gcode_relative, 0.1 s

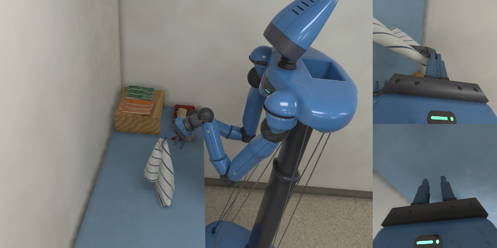R 449 -229 984, 32 0 -95, -89 34 -30, 30. L 523 71 1274, 79 0 -62, 62 0 79, 2. Base. Camera 471 1289 2245, -3 -81 -59, -100 -3 9

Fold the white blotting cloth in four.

T2 G91 G1 X0.0 Y0.0 Z0.0 A0.0 B0.0 C0.0 S0.0
